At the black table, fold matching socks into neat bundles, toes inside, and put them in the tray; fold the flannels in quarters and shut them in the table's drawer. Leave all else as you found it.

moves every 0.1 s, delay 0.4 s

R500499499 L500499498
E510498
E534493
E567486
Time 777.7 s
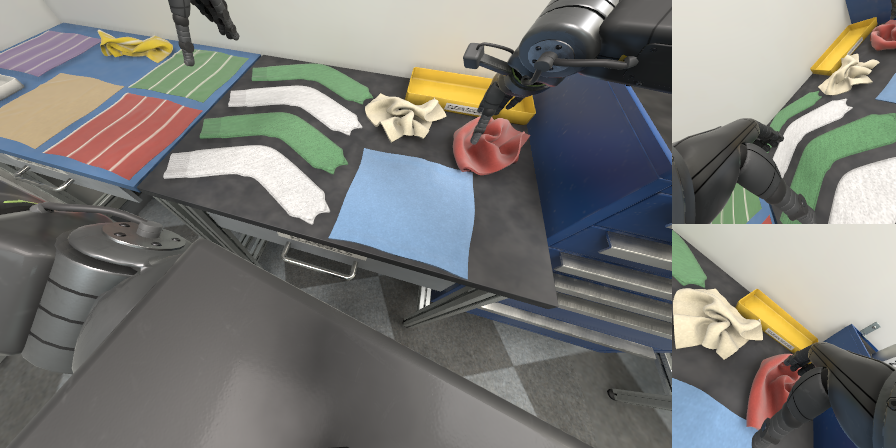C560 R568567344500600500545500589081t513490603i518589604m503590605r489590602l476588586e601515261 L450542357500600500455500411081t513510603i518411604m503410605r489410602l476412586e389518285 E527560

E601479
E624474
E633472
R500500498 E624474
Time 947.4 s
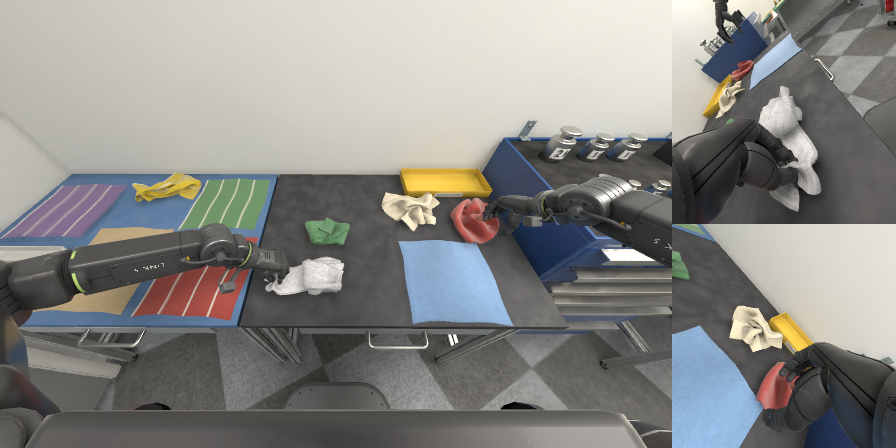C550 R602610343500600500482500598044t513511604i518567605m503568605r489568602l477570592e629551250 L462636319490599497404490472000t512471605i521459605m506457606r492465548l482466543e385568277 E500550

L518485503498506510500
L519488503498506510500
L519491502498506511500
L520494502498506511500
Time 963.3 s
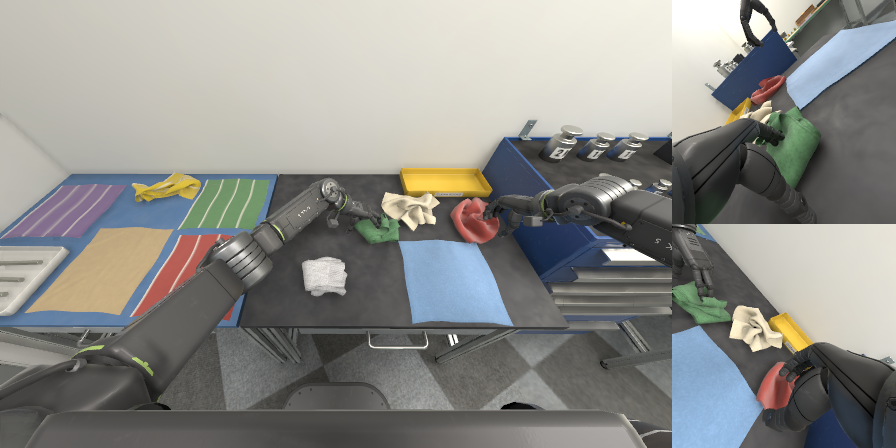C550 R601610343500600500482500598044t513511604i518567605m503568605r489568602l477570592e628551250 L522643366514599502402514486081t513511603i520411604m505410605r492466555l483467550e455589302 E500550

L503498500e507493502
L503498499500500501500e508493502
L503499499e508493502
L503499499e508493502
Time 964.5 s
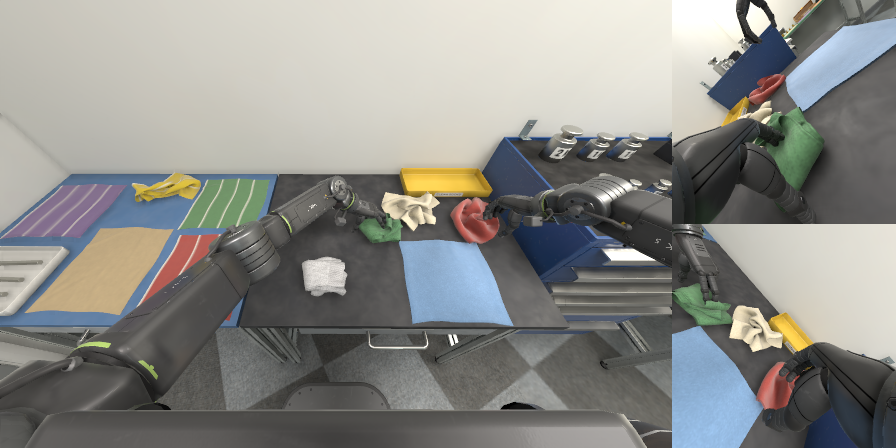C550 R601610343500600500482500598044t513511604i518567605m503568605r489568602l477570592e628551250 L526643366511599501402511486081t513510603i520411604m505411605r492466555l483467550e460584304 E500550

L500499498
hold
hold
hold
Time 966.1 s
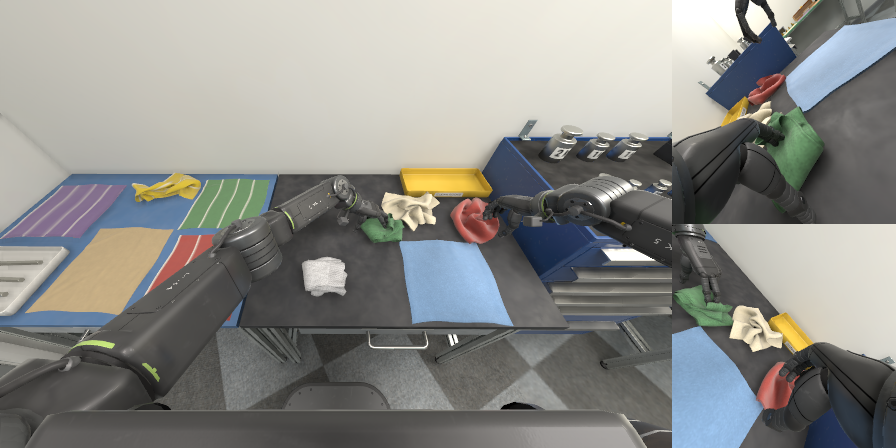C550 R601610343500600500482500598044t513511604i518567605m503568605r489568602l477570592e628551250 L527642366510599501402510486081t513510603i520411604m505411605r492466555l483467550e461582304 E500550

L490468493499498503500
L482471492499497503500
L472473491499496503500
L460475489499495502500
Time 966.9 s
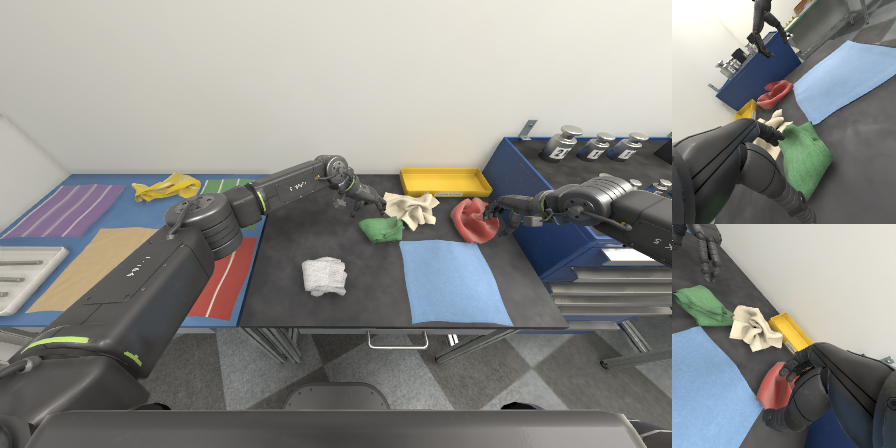C550 R601610343500600500482500598044t513511604i518567605m503568605r489568602l477570592e628551250 L519623363504600501402504481081t513510603i520411604m505411605r492466555l483467550e441571309 E500550

L444485486499494502500
L448487487499493501500
L450489487499493500500
L452490488499493500500
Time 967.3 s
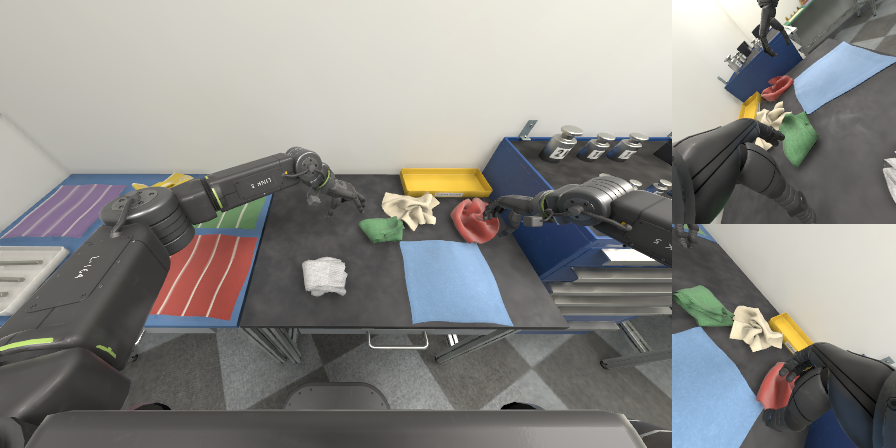C550 R602610343500600500482500598044t513511604i518567605m503568605r489568602l477570592e628551250 L501617359501600501403501474081t513510603i520411604m505411605r492466555l483467550e422567306 E500550

L454492488499493500500
L458493489499493500500
L461495489499493500500
L465496490499494500500
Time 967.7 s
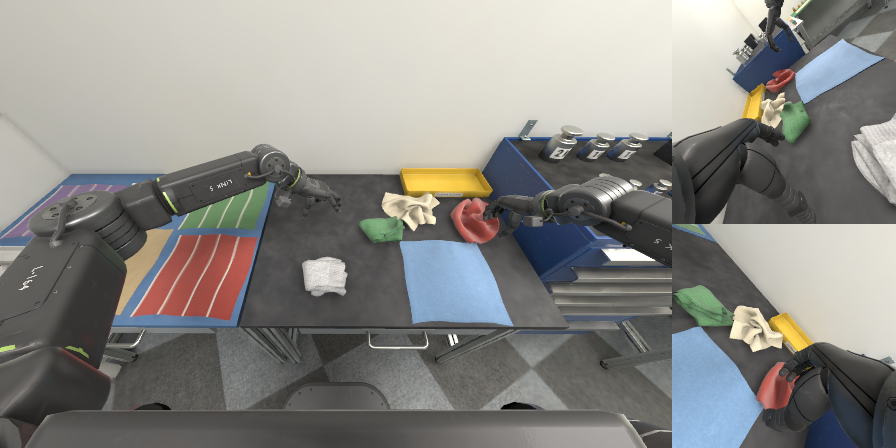C550 R602610343500600500482500598044t513511604i518567605m503568605r489568602l477570592e628551250 L485613355500600501406501467081t513510603i520411604m505411605r492466555l483467550e407564299 E500550

L469497491499495500500
L479498494
hold
L496499499
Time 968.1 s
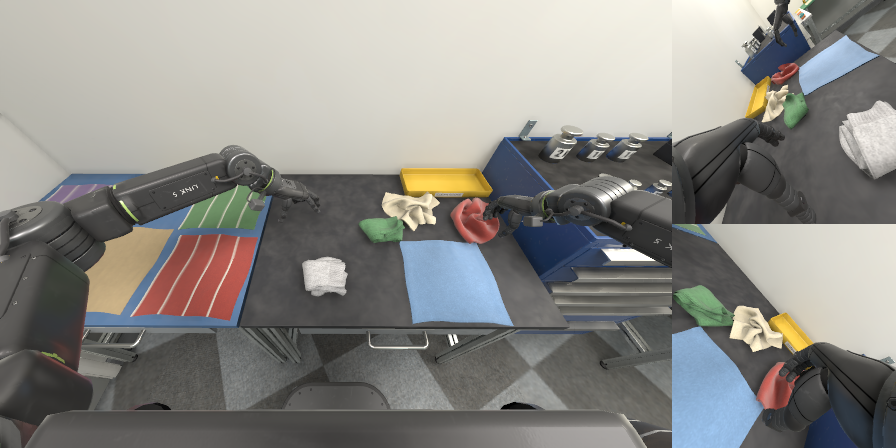C550 R602610343500600500482500598044t513511604i518567605m503568605r489568602l477570592e629551250 L472611351500600500409500459081t513510603i520411604m505411605r492466555l483467550e397563292 E500550

hold
hold
hold
hold
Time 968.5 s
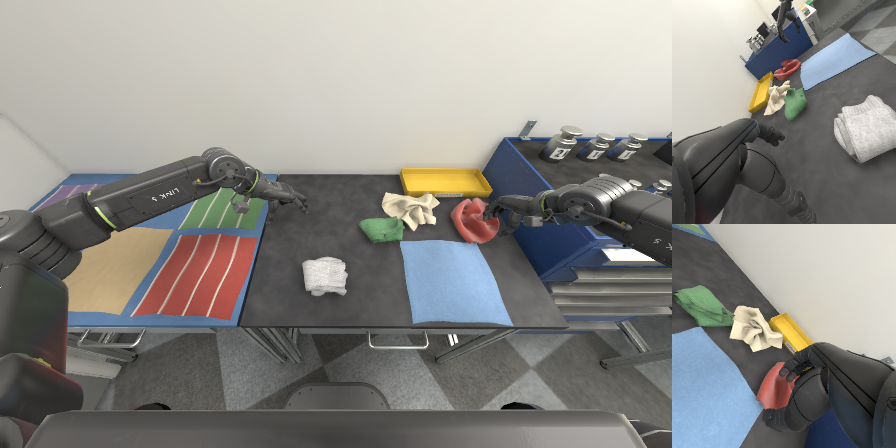C550 R602610343500600500482500598044t513511604i518567605m503568605r489568602l477570592e629551250 L467611350500600500410500457081t513510603i520411604m505411605r492466555l483467550e394563289 E500550

hold
hold
L500500500
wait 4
L500498498501501499500
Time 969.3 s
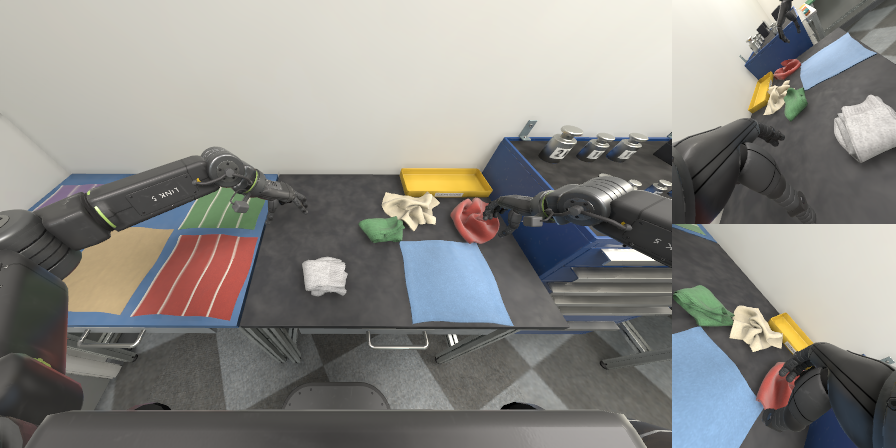C550 R602610343500600500482500598044t513511604i518567605m503568605r489568602l477570592e628551250 L467610350500600500410500457081t513510603i520411604m505411605r492466555l483467550e394563289 E500550

L503495497501502497500e499496500
L506491495502504492500e497495498
L510485493503506487500e494493495
L513478491504507482500e492492493
L514471492507506478500e490490491
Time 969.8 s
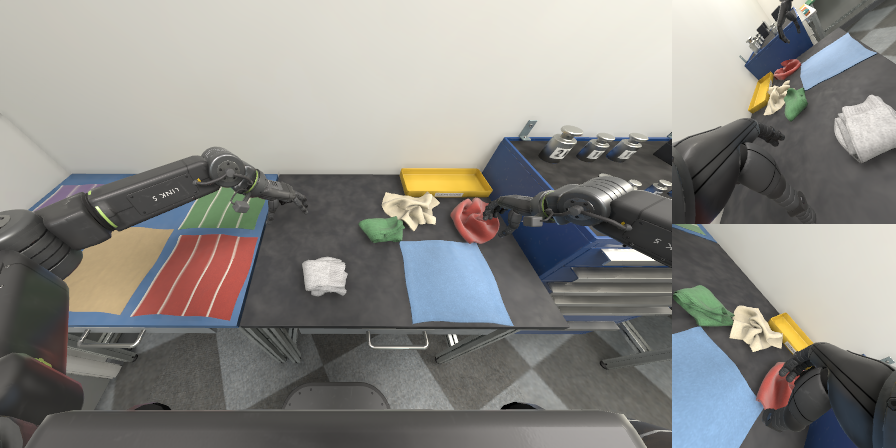C550 R602610343500600500482500598044t513511604i518567605m503568605r489568602l477570592e628551250 L468610350502600500409502458081t513510603i520411604m505411605r492466555l483467550e393562289 E500550

L513463495509503474500e487491487
L510457500511499471500e486490485
L503452507513493469500e484488482
L493451514514486470500e484487481
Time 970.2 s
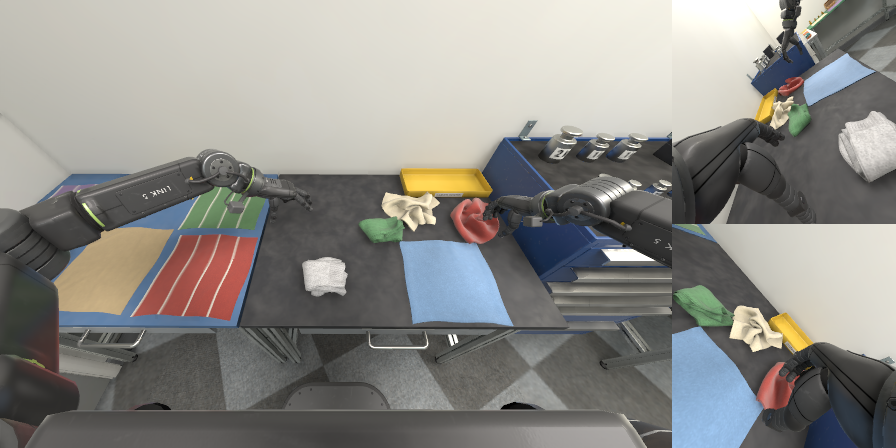C550 R602610343500600500482500598044t513511604i518567605m503568605r489568602l477570592e628551250 L473603348522598505409522466081t513510603i520411604m505411605r492466555l483467550e391560287 E500550

L480454522514478473500e482488477
L466460528512470479500e482490475
Re500500502 L452472531508464485500e483490474
L441486528502460492500e484491473
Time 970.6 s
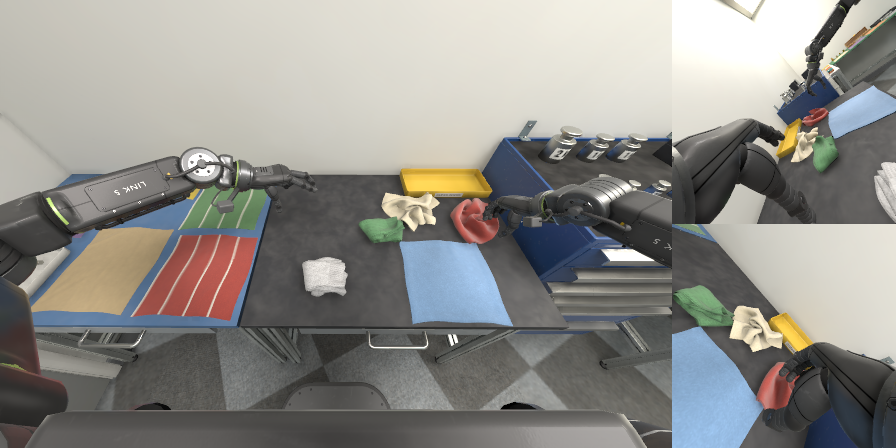C550 R602610343500600500482500598044t513511604i518567605m503568605r489568602l477570592e629551250 L475587351551583521424555465081t513510603i520411604m505411605r492466556l483467550e386555281 E500550

L432504521495459499500e485492473
L428521510488461506500e487494471
L430533496481465511500e488495472
L435543482475471514500e490497474
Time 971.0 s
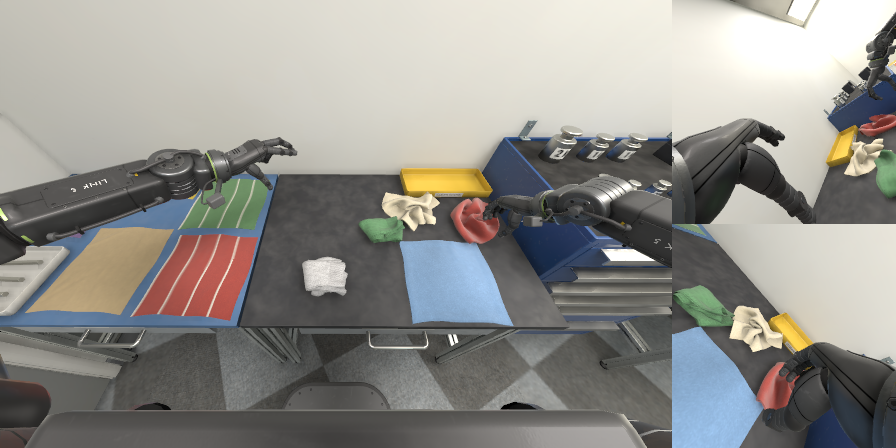C550 R602610343500600500482500598044t513511604i518567605m503568605r489568602l477570592e629551250 L463578361552572546449570449081t513510603i520411604m505411605r492466556l483467550e381552273 E500550

Re500500502 L443549469470477516500e491497477
L452550459467484517500e493498479
L464546452467491515500
L474538451469497512500
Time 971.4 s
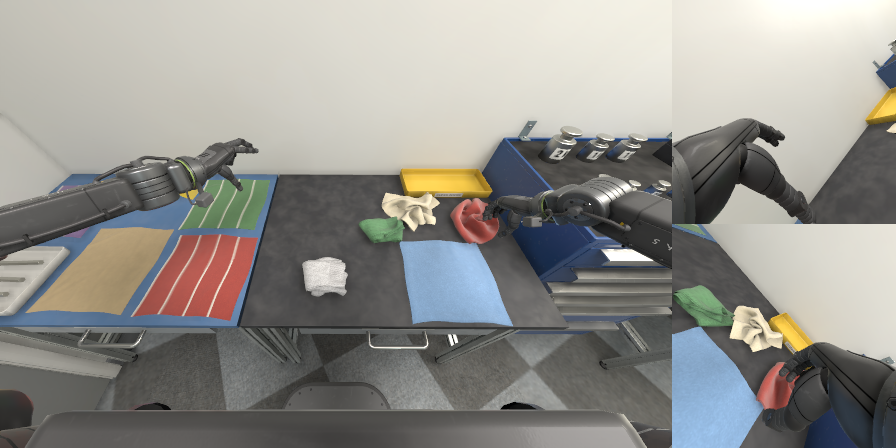C550 R602611343500600500482500598044t513511604i518567605m503568605r489568602l477570592e629552250 L437589361522586547473551419081t513510603i520411604m505411605r492466556l483467550e376550264 E500550

L483529456474500509500
L489520465480502506500
L494512476487502504500
hold
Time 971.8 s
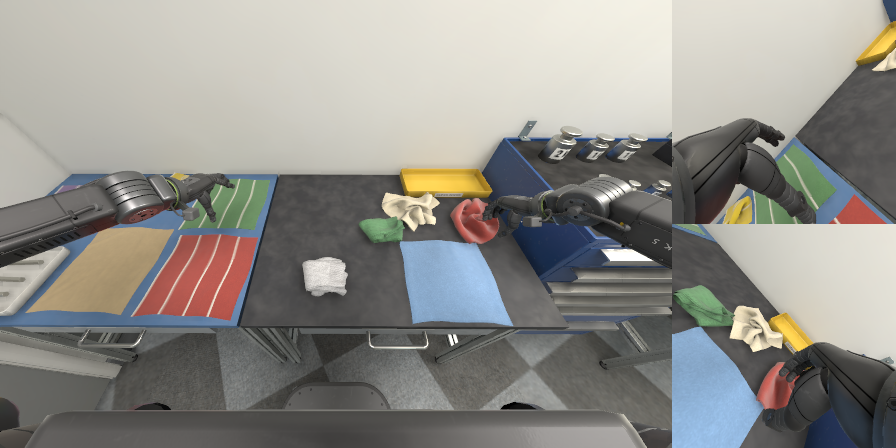C550 R602611343500600500482500598044t513511604i518567605m503568605r489568602l477570592e629552250 L424604346504599515477516404081t513510603i520411604m505411605r492466556l483467550e374550257 E500550

L499502494
hold
L500500499499500500500
hold
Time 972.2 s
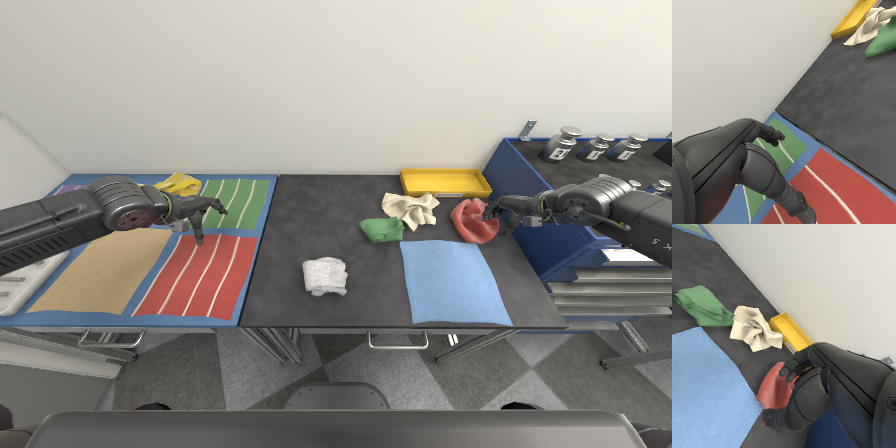C550 R602611343500600500482500598044t513511604i518567605m503568605r489568602l477570592e629552250 L422608338500600501475501403081t513510603i520411604m505411605r492466556l483467550e373550254 E500550

hold
R491499498t500495500i500506500m500505500r500505500l500505500
R481500497500501500500t500489500i500511500m500511500r500511500l500508499
R471500496t500489500i500511500m500511500r500511500l500507498
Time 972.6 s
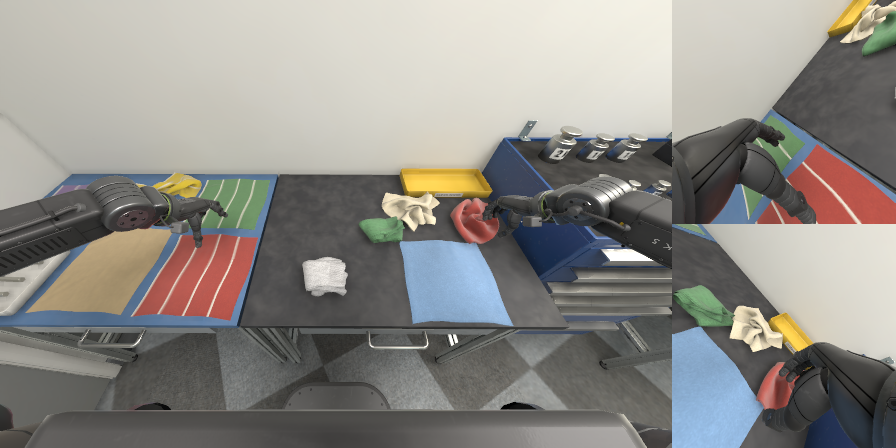C550 R602611343500600500482500598044t513511604i518567605m503568605r489568602l477570592e629552250 L422608338500600500475500403081t513510603i520411604m505411605r492466556l483467550e373550255 E500550

R466501495500501500500i500507500l500506498
R462502495500501500500
R460502494500502500500
R457503494
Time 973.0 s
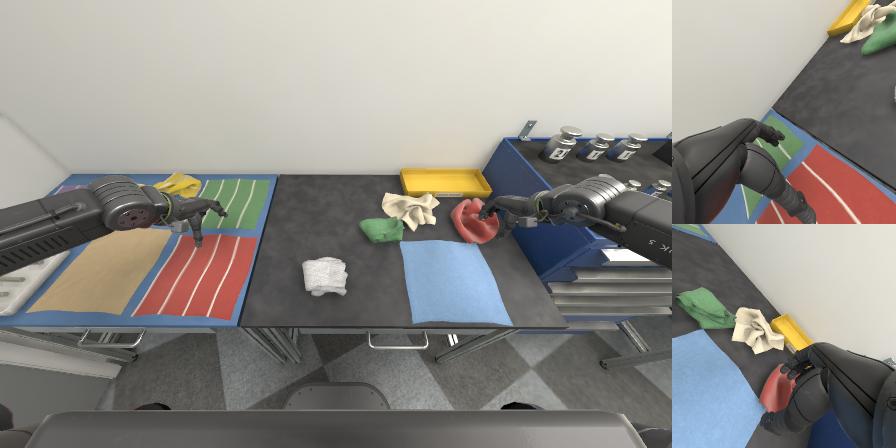C550 R596611342500600500482500598065t512501604i518578606m503578606r489579602l477577591e628551251 L422608338500600500475500403081t513510603i520411604m505411605r492466556l483467550e373550255 E500550

R454504493500502500500
R451505493
R449505492500502500500
R448506491500502500500e489499533
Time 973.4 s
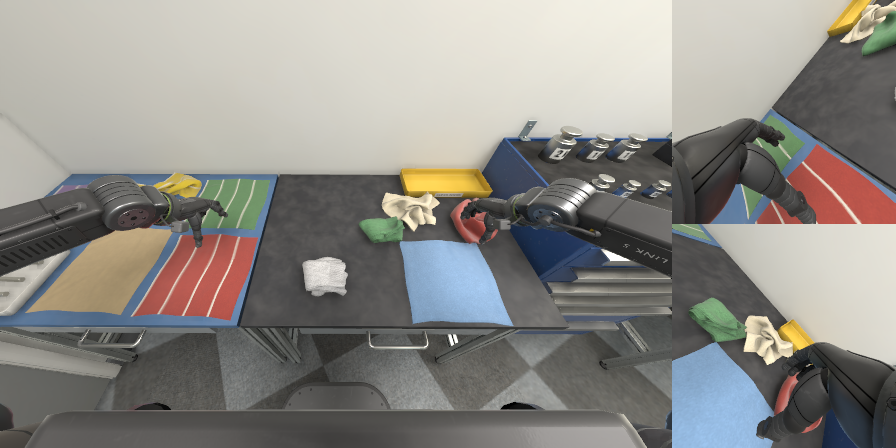C550 R585611341500600500484500599068t512499604i518580606m503580605r489580602l477581590e628551255 L422608338500600500475500403081t513510603i520411604m505411605r492466556l483467550e373550255 E500550

R446506491500502501500e484499537
R445507491500502501500e481499542
R444508491500502500500
R444509490500502500500
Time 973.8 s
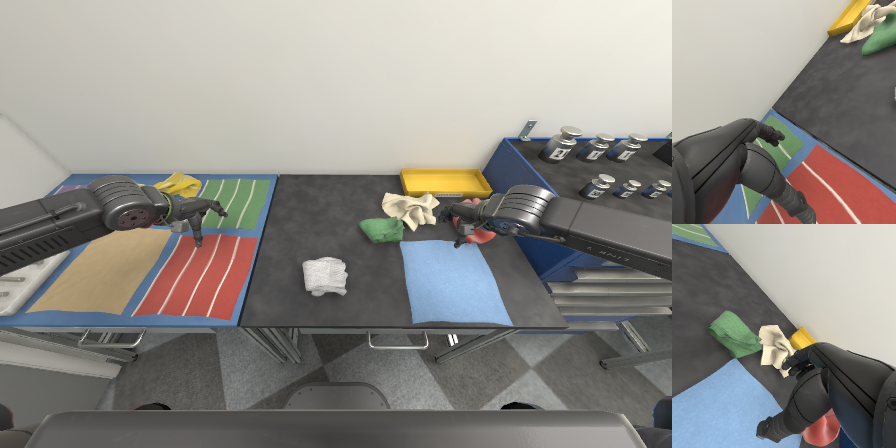C550 R566614338501600500487500599068t512499604i518580606m503580605r489580602l477581589e625552264 L422608338500600500475500403081t513510603i520411604m505411605r492466556l483467550e373550255 E500550

R443509490500502500500
R443509489501502501500
R444510489501503500500
R445510489501503501500e456508543
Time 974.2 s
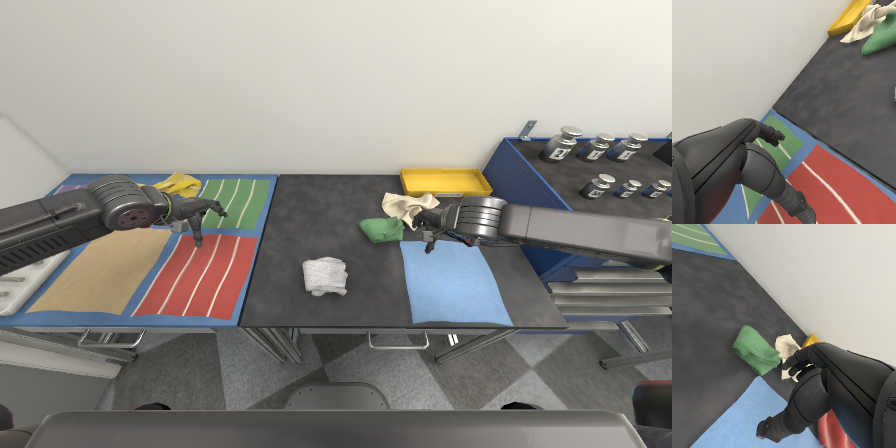C550 R551616336501600500489500599068t512499604i518580606m503580605r489580602l477581589e618552278 L422608338500600500475500403081t513510603i520411604m505411605r492466556l483467550e373550255 E500550

R446511489e451502542
R448513489500502501500e445493541
R449513489500502500500e442490538
R452513489501503500500e439486535
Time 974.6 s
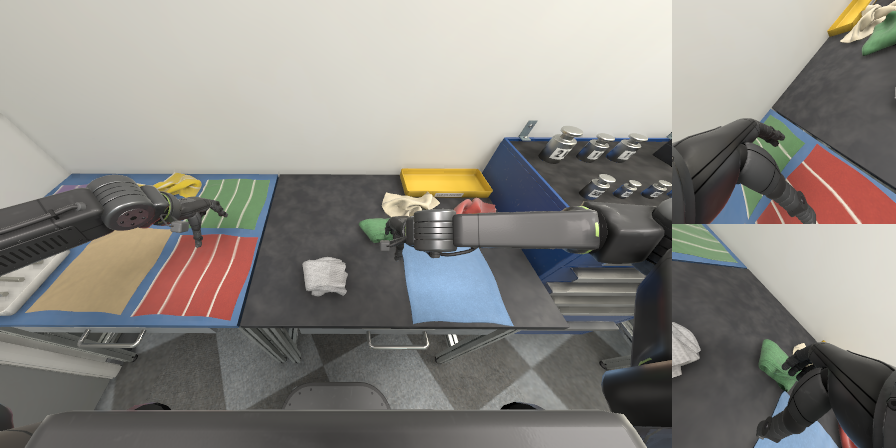C550 R530620332500600500492500600068t512499604i518580606m503580605r489580602l477581589e606555292 L422608338500600500475500403081t513510603i520411604m505411605r492466556l483467550e373550254 E500550

R454513489501503500500e437485529
R457513490e440486523
R460513490500502500500e441485518
R463512491501502500500e444489513
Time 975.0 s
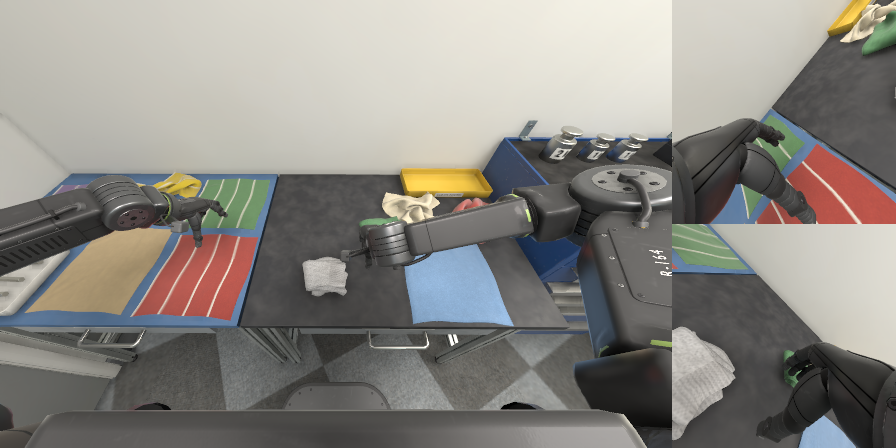C550 R513624329500600501495499600068t512499604i518580606m503580605r489580602l477581589e588553305 L422608338500600500475500403081t513510603i520411604m505411605r492466556l483467550e374550254 E500550

R466511491e450495509
R469511491501502500500
R473509492e464506503
R482506494e477502502
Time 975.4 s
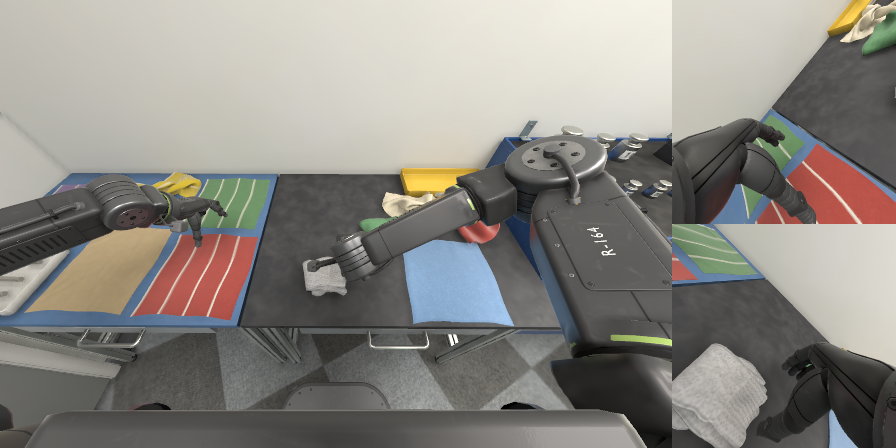C550 R500629326500600501498499600068t512499604i518580606m503580605r489580602l477581589e568548311 L422608338500600500475500403081t513510603i520411604m505411605r492466556l483467550e374550254 E500550

Le500500501
R498501498500500501500
hold
hold
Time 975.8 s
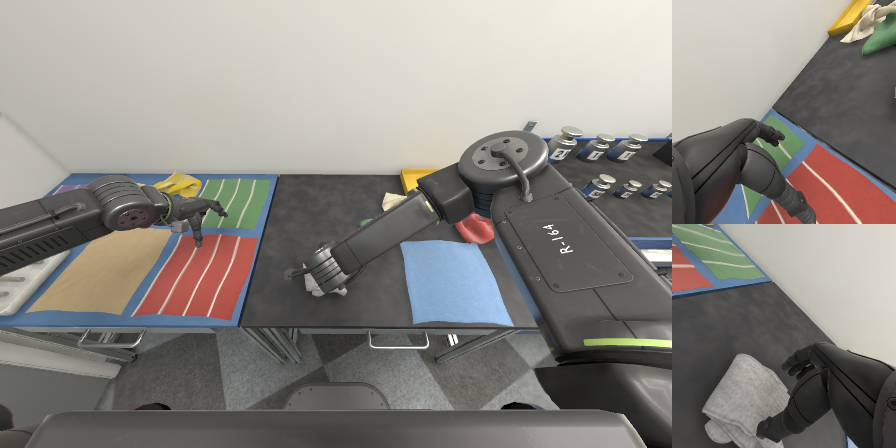C550 R492632324501600502499498600068t512499604i518580606m503580605r489580602l477581589e556549313 L422609338500600500475500403081t513510603i520411604m505411605r492466556l483467550e374551254 E500550

hold
hold
hold
R502499500
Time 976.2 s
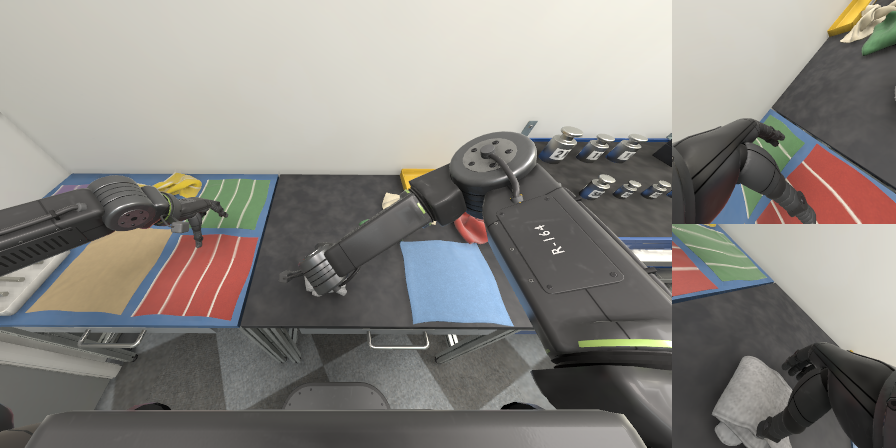C550 R491632324500600502499498600068t512499604i518580606m503580605r489580602l477581589e555549313 L422608338500600500475500403081t513510603i520411604m505411605r492466556l483467550e374550254 E500550

R503499500
hold
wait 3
R501505499
R501511499
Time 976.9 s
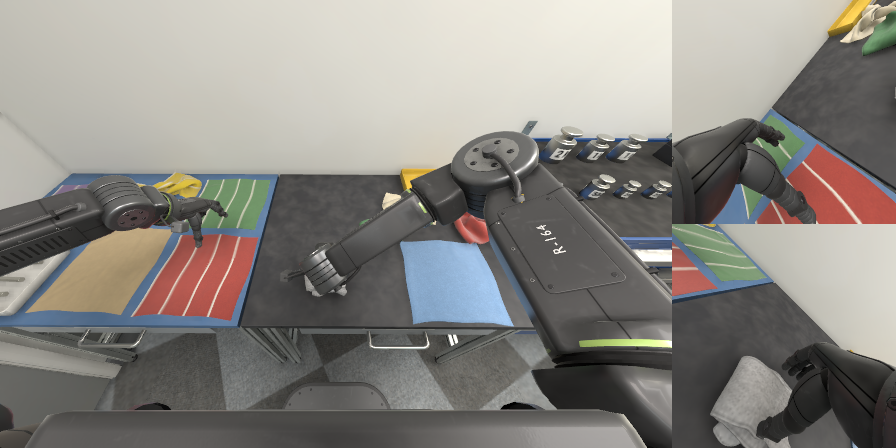C550 R492632324500600502499498600068t512499604i518580606m503580605r489580602l477581589e556549313 L422608338500600500475500403081t513510603i520411604m505411605r492466556l483467550e374550254 E500550

R500517498
R500521498
R500523498
R501523498
R501521498
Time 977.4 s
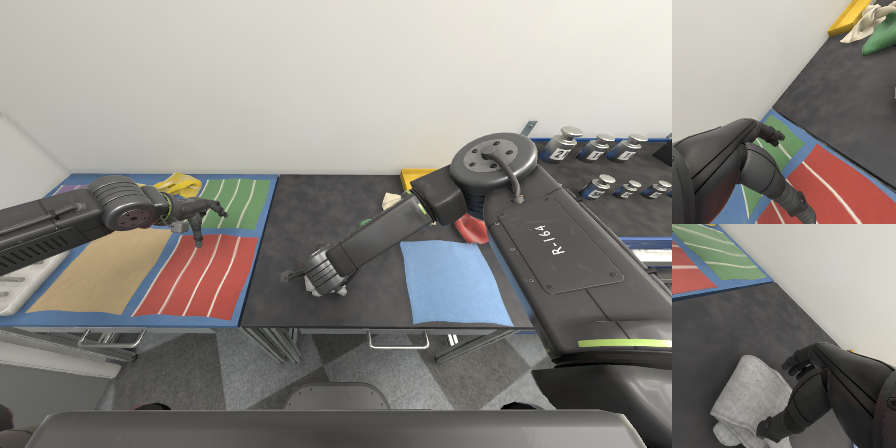C550 R492635324500600502499498600068t512499604i518580606m503580605r489580602l477581589e555551313 L422608338500600500475500403081t513510603i520411604m505411605r492466556l483467550e374550254 E500550

R501518498
R501512498
hold
Rt500501501
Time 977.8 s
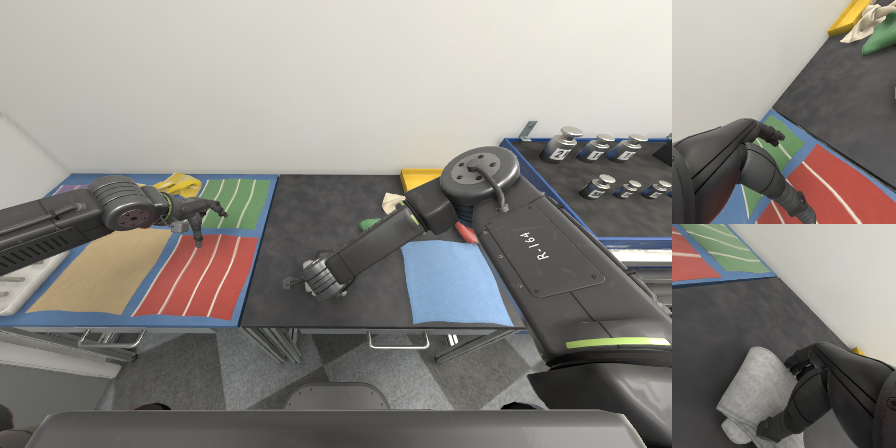C550 R492642324500600502499498600068t512499604i518580606m503580605r489580602l477581589e553557313 L422608338500600500475500403081t513510603i520411604m505411605r492466556l483467550e374550254 E500550

hold
hold
hold
Rt500503500 L501499499
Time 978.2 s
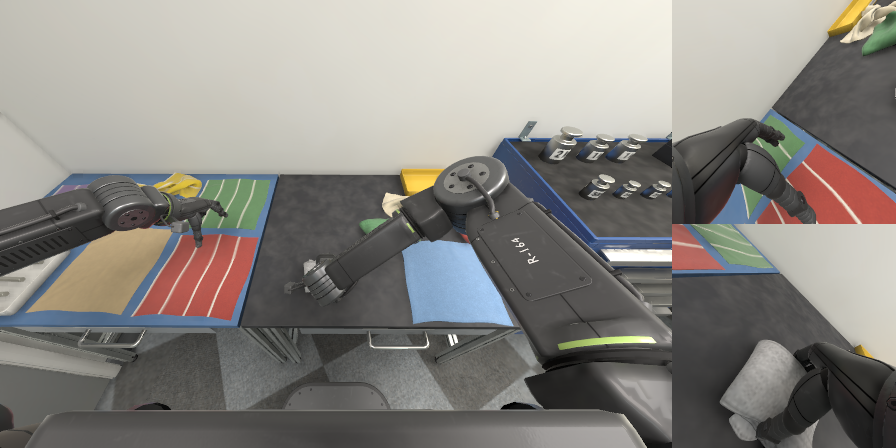C550 R492645324500600502499498600071t512497604i518580605m503581605r489580602l477581589e553558313 L422608338500600500475500403081t513510603i520411604m505411605r492466556l483467550e374550255 E500550

Rt500505501i500498500m500498500r500495500l500496502
Rt500510501i500495500m500497500
Rt501517501i500492501m500495500r500495500l500496502
Rt501517501i500492501
Rt501515500i500493500m500495500r500497500l500497501
Rt501511499i500493500m500494500r500496500l500497500
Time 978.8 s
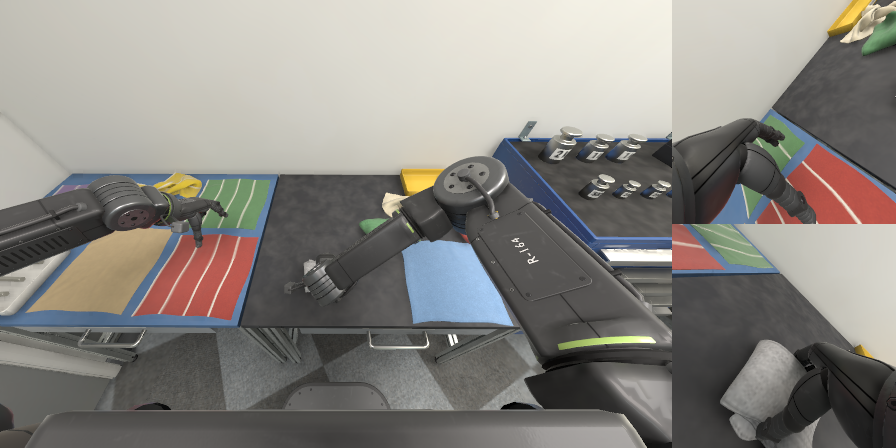C550 R492645324500600502499498600066t512500605i517578605m503579605r489576602l477577591e553558313 L422608338500600500475500403081t513510603i520411604m505411605r492466556l483467550e374550255 E500550

Rt501509498i500493499m500494500r500495500l500496500
Rt501510498i500490499m500491500r500492500l500494499
Rt500509498i500489499m500491500r500491500l500494499
Rt500509498i500490499m500491500r500491500l500494498
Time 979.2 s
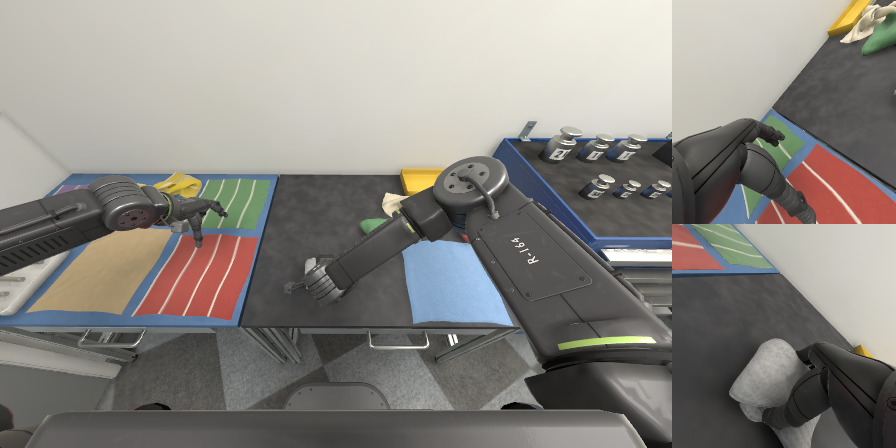C550 R492645324500600502499498600045t513515605i517572606m503574605r489573602l477572593e553558313 L422608338500600500475500403081t513510603i520411604m505411605r492466556l483467550e374550255 E500550

Rt500508498i500491499m500492500r500492500l500495499
Rt500507498i500492499m500493500r500494500l500495500
Rt500507499i500493499r500495500l500495500
Ri500493499m500496500r500496500l500496500
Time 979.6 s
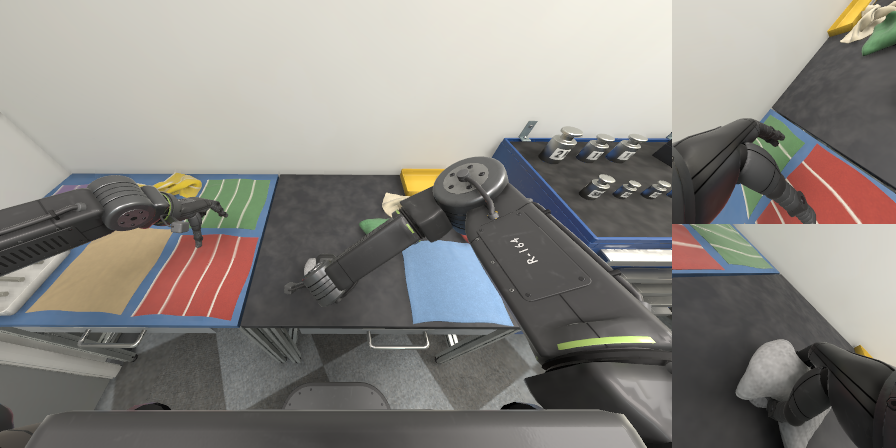C550 R492645324500600502499498600027t513524603i517562605m503564604r489563602l477564592e553559313 L422608338500600500475500403081t513510603i520411604m505411605r492466556l483467550e374550255 E500550

Rt501507498m500496500r500496500l500496500
Rt501508498i500493499m500496500r500496500
Rr500496500l500497500
R501502499m500497500
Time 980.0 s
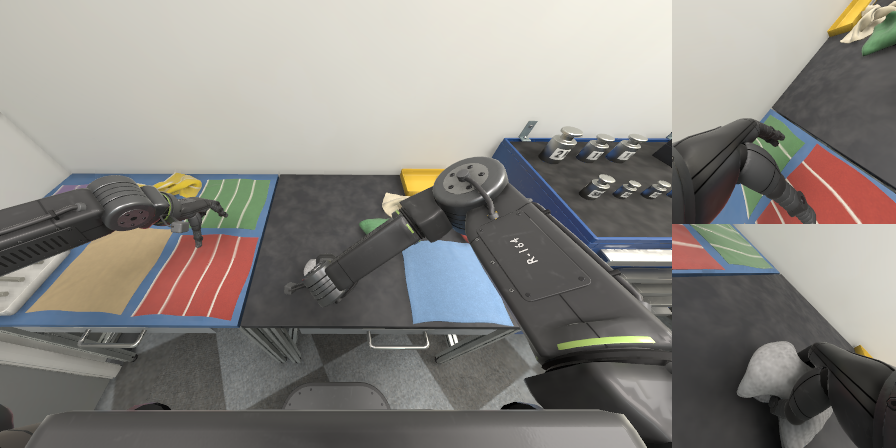C550 R492645324500600502499498600020t513526603i517558604m504559604r489558602l477558592e553559313 L422608338500600500475500403081t513510603i520411604m505411605r492466556l483467550e374550255 E500550

Rt500509498i500494499m500497500r500497500l500498500
Rm500497500
R501499499i500493499m500497500
R501494499t500510497m500497500r500497499l500499500
R502488499i500493499m500496500l500498500
R503482500t501511497i500493499r500497499
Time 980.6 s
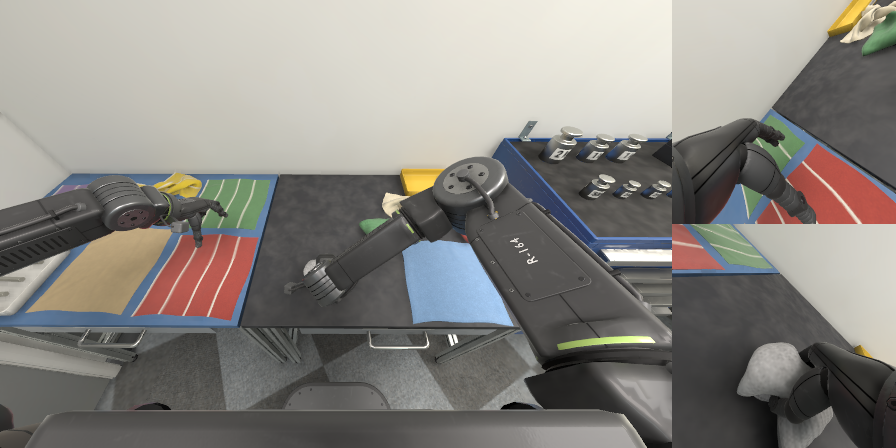C550 R492645324500600502499498600018t513526603i517556604m503556604r489555603l477555592e553559313 L422608338500600500475500403081t513510603i520411604m505411605r492466556l483467550e374550255 E500550

R504477501r501497500l500498500
R506475502t500510497m500497499r501497500
R507475503t500508498r500496500l500498500
R510476505t500505499i500496499m500498500
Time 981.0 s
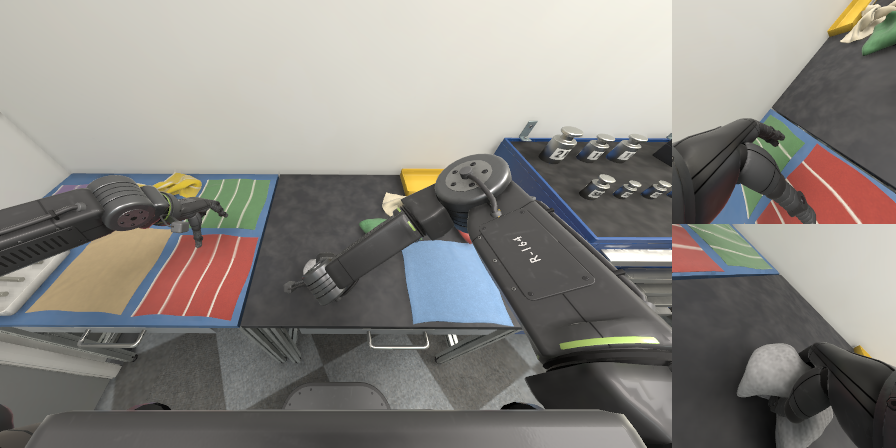C550 R492642324500600502499498600016t513526603i517555605m503555605r489553602l477553592e554556313 L422608337500600500475500403081t513510603i520411604m505411605r492466556l483467550e374550254 E500550

R512477506t499504499m500499500r500497499
R515478508t499503499i500497499
R518479509t499503500i500498500
R520480511t499503500
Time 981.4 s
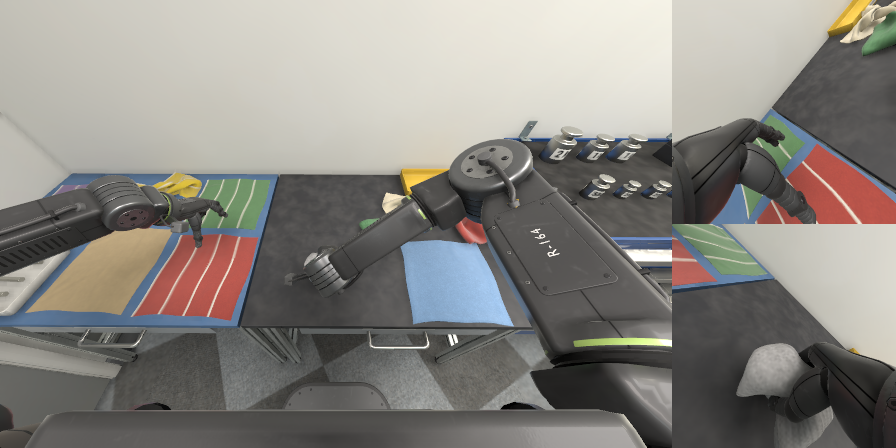C550 R494633325500600502499498600017t514525604i518555605m503554605r489551603l477551592e557550313 L422608337500600500475500403081t513510603i520411604m505411605r492466556l483467550e374550254 E500550

R522482511t499503500
R522485511r500498500l500499500
R522487511e519485494
R520490510t499503499
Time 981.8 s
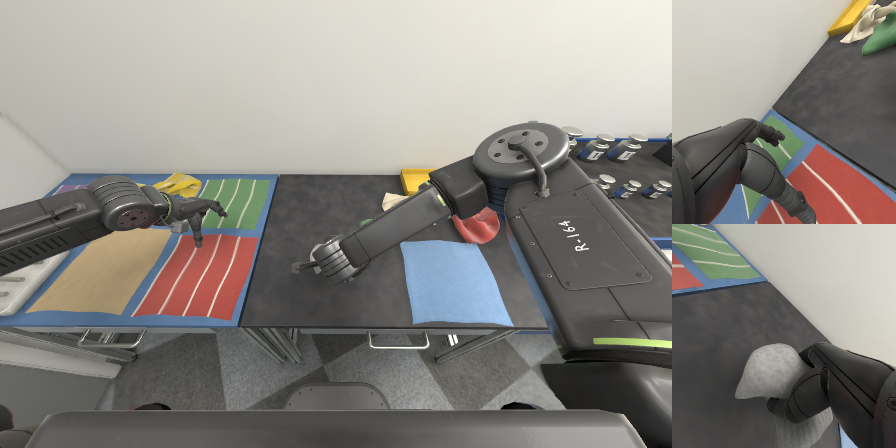C550 R499628328500600502499498600020t513523605i518555606m503554605r489551603l477551592e564545312 L422608337500600500475500403081t513510603i520411604m505411605r492466556l483467550e374550254 E500550

R517492508r500498499
hold
hold
R502499500
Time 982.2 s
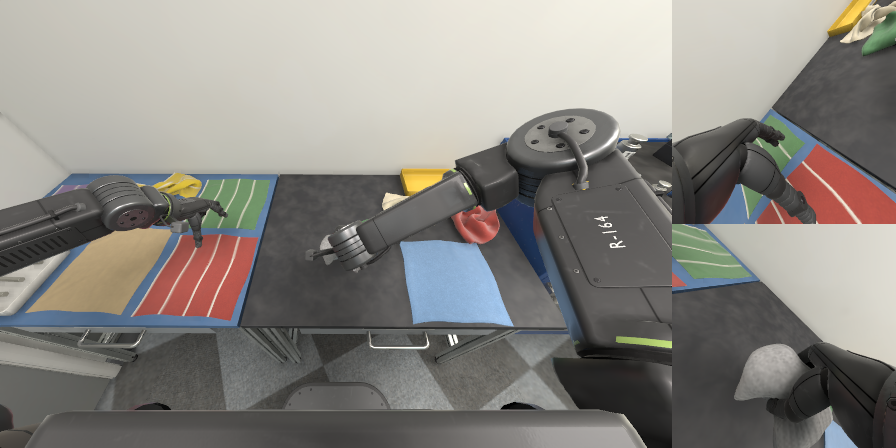C550 R506623332500600502499498600020t513522605i518555606m503554605r489551603l477550592e571540310 L422608337500600500475500403081t513510603i520411604m505411605r492466556l483467550e374550254 E500550

hold
hold
hold
B501492500
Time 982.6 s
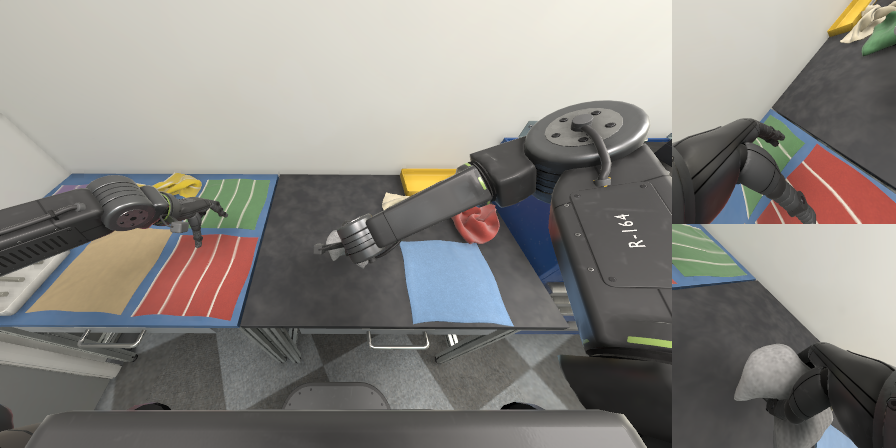C550 R508622333500600502499498600020t513521605i518555606m503554605r489550603l477550592e573538309 L422608337500600500475500403081t513510603i520411604m505411605r492466556l483467550e374550254 E500550

B502479500
B504462500
B505450500
B506444500
B506444500
B505450500
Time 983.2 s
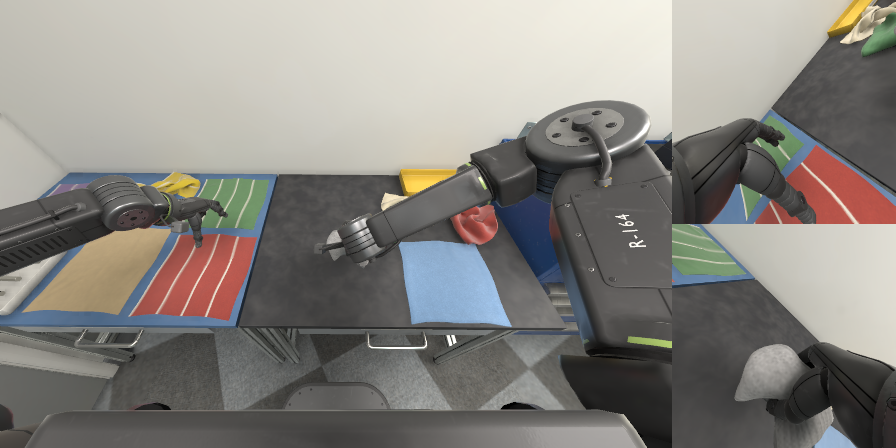C550 R510622334501600502499498600020t513521605i518555606m503554605r489550603l477550592e576538309 L424609338501600500475500403081t513510603i520411604m505411605r492466556l483467550e376550255 E500550

B503462500
B502479500
B504490500
B513490500
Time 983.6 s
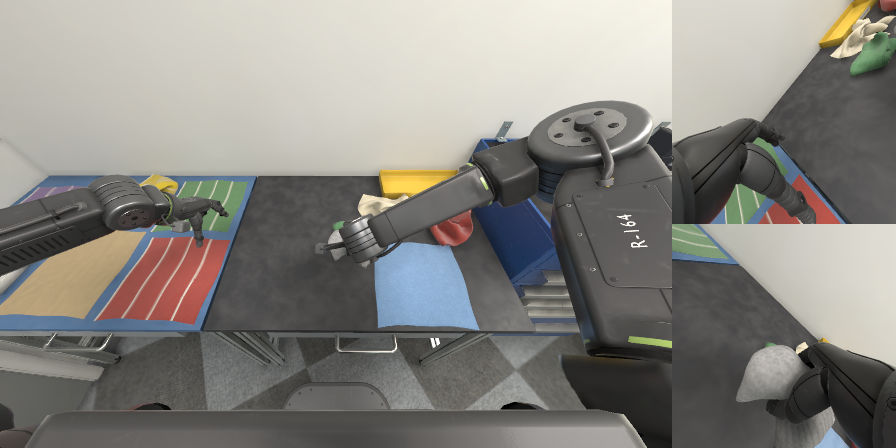C550 R507622333500600502499498600020t513521605i518555606m503554605r489550603l477550592e571538309 L422608337500600500475500403081t513510603i520411604m505411605r492466556l483467550e372550254 E500550

B525481500
B536471500
Ri500499500 B541466500
B541466500
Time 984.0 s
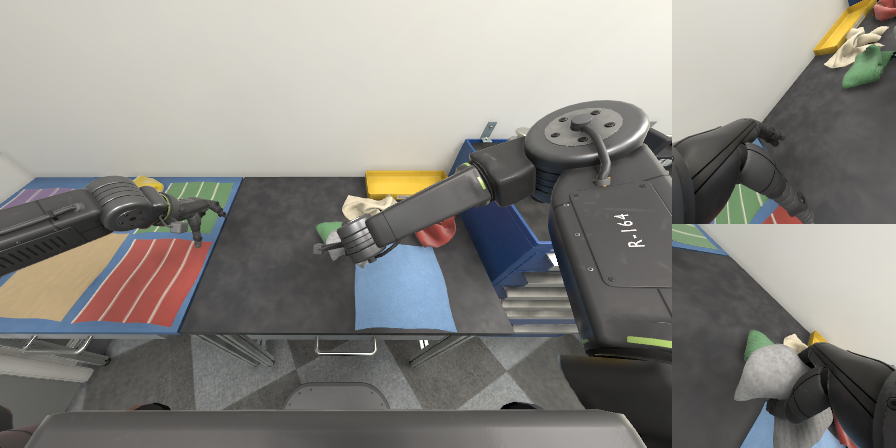C550 R508622334500600502499498600020t513521605i518555606m503554605r489550603l477550592e573538311 L422608338501600500475500403081t513510603i520411604m505411605r492466556l483467550e374550256 E500550

B536471500
B526479500
B513490500
hold
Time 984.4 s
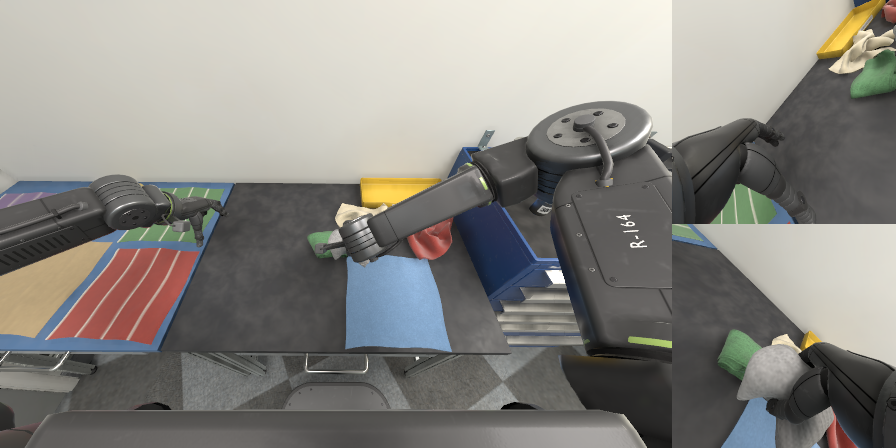C550 R508622334500600501499499600021t513521605i518555606m503554605r489550603l477550592e575538311 L423608338500600500475500403081t513510603i520411604m505411605r492466556l483467550e375550257 E500550

hold
hold
hold
hold
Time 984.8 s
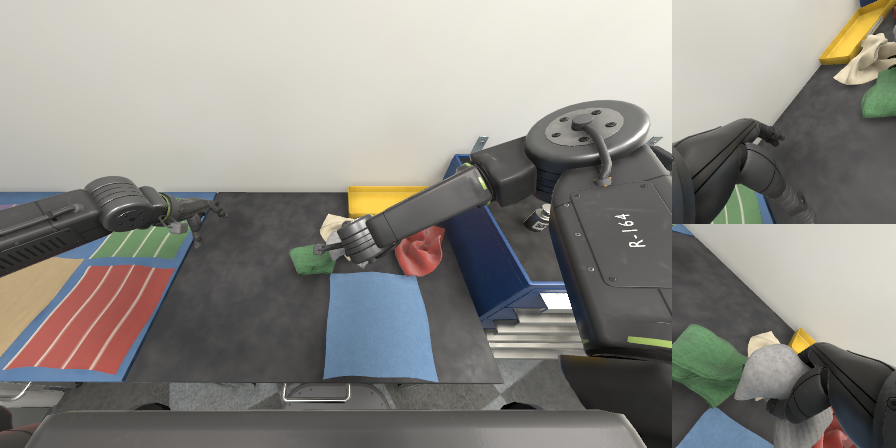C550 R508622332500600502499498600021t513522605i518556606m503554605r489550603l477550592e572538308 L422608336500600500475500403081t513510603i520411604m505411605r492466556l483467550e373550252 E500550

hold
hold
hold
R507497504
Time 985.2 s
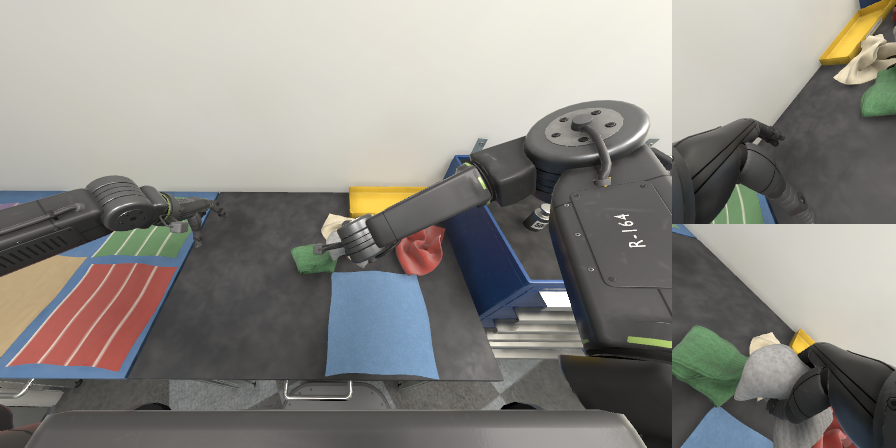C550 R508622333500600502499498600021t513522605i518556606m503554605r489550603l477550592e573538309 L422608338500600500475500403081t513510603i520411604m505411605r492466556l483467550e374550254 E500550

R515495511
R522493517
R526491519
R528491521
